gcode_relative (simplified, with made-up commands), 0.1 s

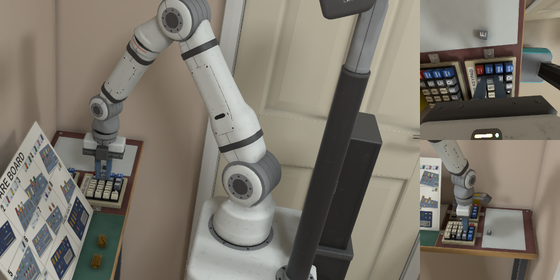R 467 -182 45, 0 0 -100, -99 -11 0, 17. Base. Camera 120 1109 977, 4 -86 -51, -98 -12 13

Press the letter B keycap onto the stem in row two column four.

G91 G1 X0.0 Y0.0 Z0.0 A0.0 B0.0 C0.0 S32.0
